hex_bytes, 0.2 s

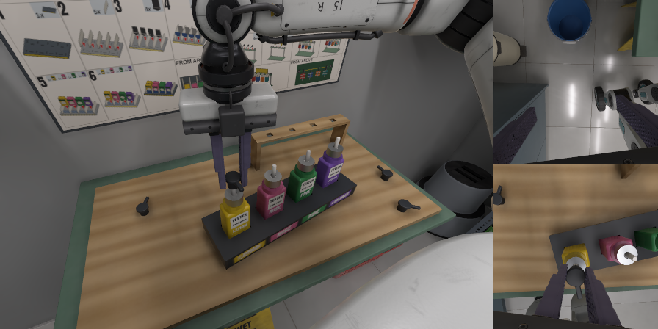R -25 297 293, 0 100 0, 98 0 17, 27. L -400 409 -122, 0 100 0, 85 0 53, 128. Base. Head -32 42. Camera 507, 0 67 75, 100 0 0

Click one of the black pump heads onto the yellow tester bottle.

7FD80483D808809801E3F800800800800800800000800800800800800
